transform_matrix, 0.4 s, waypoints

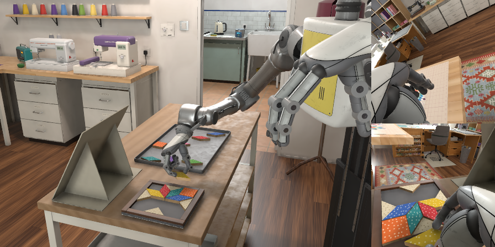R 507 -146 52, -18 44 -88, 93 37 0, 15, tips 16 29 122, 18 72 123, 7 48 70, -11 46 62. L 405 541 481, 0 0 -100, -100 0 0, 104, tips 9 10 133, 25 -112 135, 7 -113 135, -11 -113 131. Base. Camera 645 952 651, -13 -93 -35, -99 14 0
right matrix: -0.326 0.928 -0.178 0.507 0.818 0.372 0.439 -0.146 0.474 -0.003 -0.881 0.052; gripper: 0.015; thumb: 0.016 0.029 0.122; index: 0.018 0.072 0.123; middle: 0.007 0.048 0.070; ring: -0.011 0.046 0.062
left matrix: 0.000 -1.000 -0.002 0.405 -1.000 0.000 -0.001 0.541 0.001 0.002 -1.000 0.481; gripper: 0.104; thumb: 0.009 0.010 0.133; index: 0.025 -0.112 0.135; middle: 0.007 -0.113 0.135; ring: -0.011 -0.113 0.131
base: 0.000 0.000 0.000

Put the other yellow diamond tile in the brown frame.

right matrix: -0.275 0.950 -0.149 0.532 0.837 0.313 0.448 -0.053 0.473 -0.002 -0.881 0.052; gripper: 0.000; thumb: 0.016 0.035 0.121; index: 0.019 0.066 0.121
left matrix: 0.000 -1.000 -0.003 0.404 -1.000 0.000 -0.001 0.541 0.001 0.003 -1.000 0.481
